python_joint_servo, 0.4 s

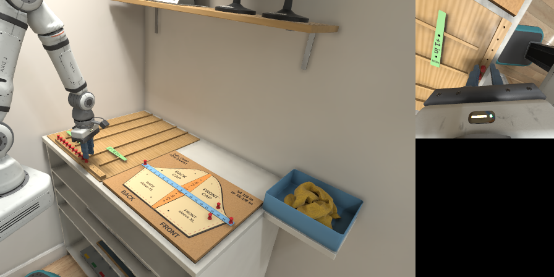R joints 10 18 143 -3 18 72, 369 -58 71, 0 -2 -100, -98 -18 0, 25. Torso joints 516. Base. Camera -355 -787 665, 85 28 -45, 36 -93 10
arm.servo_j([0.176, 0.318, 2.504, -0.051, 0.317, 1.262])
arm.gripper.move(0.025)
torso.move(0.516)
base.move(0.000, 0.000, 0.000)

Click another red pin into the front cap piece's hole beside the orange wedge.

arm.servo_j([0.123, 0.340, 2.506, -0.011, 0.291, 1.279])
